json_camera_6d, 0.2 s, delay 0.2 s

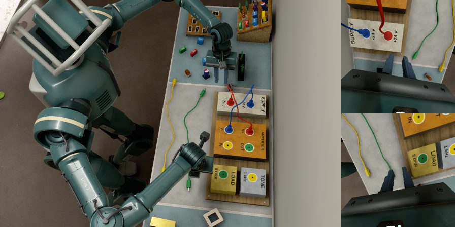R 95 188 1254, 15 32 94, 97 11 -19, 24. L 197 -132 1428, 9 71 70, -96 -13 26, 24. Base. Camera 2070, -5 -52 -85
{"right": {"position": [0.095, 0.188, 1.254], "rotation": [0.167, -0.940, 0.297, 0.975, 0.112, -0.194], "gripper": 0.024}, "left": {"position": [0.197, -0.132, 1.428], "rotation": [-0.272, 0.692, -0.669, -0.958, -0.130, 0.256], "gripper": 0.024}, "base": [0.000, 0.000, 0.000]}

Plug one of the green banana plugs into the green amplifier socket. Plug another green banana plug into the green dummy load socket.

{"right": {"position": [0.078, 0.204, 1.263], "rotation": [0.148, -0.805, 0.575, 0.985, 0.068, -0.159], "gripper": 0.024}, "left": {"position": [0.164, -0.124, 1.442], "rotation": [-0.320, 0.857, -0.404, -0.935, -0.215, 0.284], "gripper": 0.024}, "base": [0.000, 0.000, 0.000]}
